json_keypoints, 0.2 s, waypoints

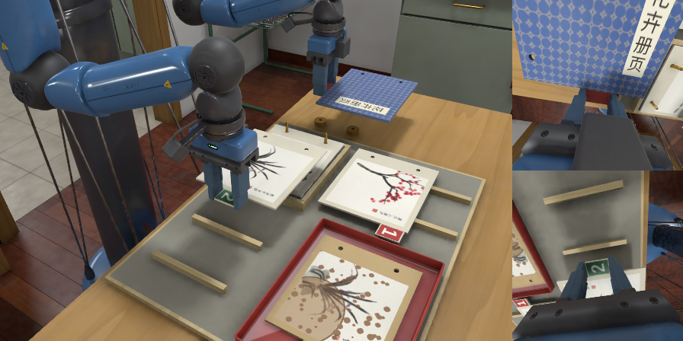R 381 -150 81, 0 -1 -100, -100 -1 0, 39. L 351 263 88, 0 0 -100, 1 -100 0, 39. Base. Camera 747 -600 558, -45 66 -60, 84 54 -4
{"right": {"points": [381.1, -149.0, 201.3, 410.5, -149.6, 81.3, 351.3, -150.0, 81.4]}, "left": {"points": [351.8, 263.2, 208.3, 351.7, 233.7, 88.3, 351.1, 293.1, 88.4]}, "base": [0.0, 0.0, 0.000]}

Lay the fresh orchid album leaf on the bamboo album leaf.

{"right": {"points": [380.0, -99.8, 200.9, 404.6, -99.3, 80.9, 355.1, -99.6, 81.0]}, "left": {"points": [351.4, 263.4, 208.6, 351.7, 238.9, 88.6, 351.3, 288.3, 88.7]}, "base": [0.1, 0.1, 0.000]}
